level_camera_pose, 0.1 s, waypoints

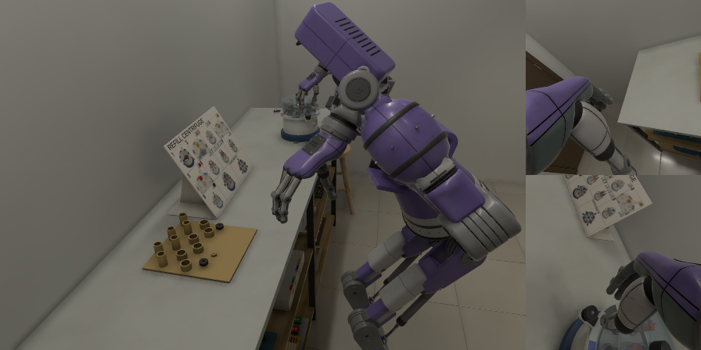R 164 536 1742, -8 98 18, -93 -1 -37, 31, tips 15 24 124, 24 70 126, 6 70 125, -10 40 66. L 52 391 645, 0 100 0, 91 0 41, 96, tips 15 12 123, 21 -106 124, 4 -106 125, -13 -107 122. Base. Camera 731, -3 45 89, 100 7 0
R541634686492598518407499463031t500500500i500500500m500500500r500500500 L513598411500600500591500541096t500500500i500500500m500500500r500500500 B500500500

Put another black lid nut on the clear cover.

R541634686493598518407499464032 L513598411500600500592500540096 B503506517
